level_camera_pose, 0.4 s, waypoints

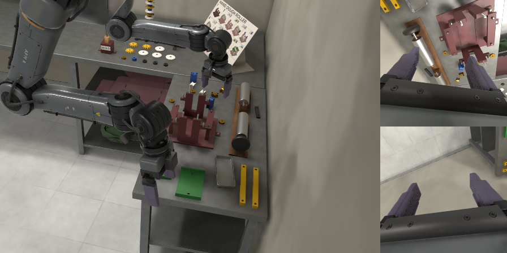R 3 734 659, 16 98 -6, 34 0 94, 94. L 180 793 1230, 8 99 12, -79 -1 61, 88. Base. Camera 1084, 6 62 78, 99 -10 0
R501683415516598494534500594094 L545698557508599512421499561088 B500500500

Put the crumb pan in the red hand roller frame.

L555717534498600493403500526088
